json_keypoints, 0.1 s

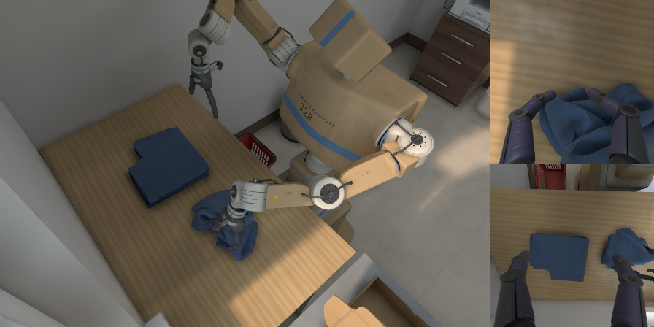R 360 -318 310, 0 0 -100, 0 100 0, 126, tips 0 -74 146, 0 74 147. L 555 56 76, 37 3 -93, 17 -99 4, 51, tips 0 34 146, 0 -33 146. Base. Camera 833 445 1157, -40 -44 -80, -78 63 4
{"right": {"points": [360.5, -318.2, 429.9, 360.2, -391.1, 309.8, 360.2, -245.0, 310.0], "thumb": [0.0, -74.4, 146.1], "index": [0.0, 73.6, 146.7]}, "left": {"points": [510.5, 52.3, 187.5, 560.5, 20.6, 77.3, 548.6, 90.7, 74.7], "thumb": [0.0, 34.3, 145.8], "index": [0.0, -33.5, 146.4]}, "base": [0.0, 0.0, 0.000]}

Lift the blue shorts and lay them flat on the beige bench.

{"right": {"points": [360.5, -317.9, 430.1, 360.2, -390.8, 310.1, 360.3, -244.7, 310.2]}, "left": {"points": [514.0, 44.8, 175.4, 562.2, 22.2, 63.9, 550.6, 80.1, 62.7], "thumb": [0.0, 25.3, 144.3], "index": [0.0, -20.5, 143.9]}, "base": [0.1, -0.1, 0.000]}
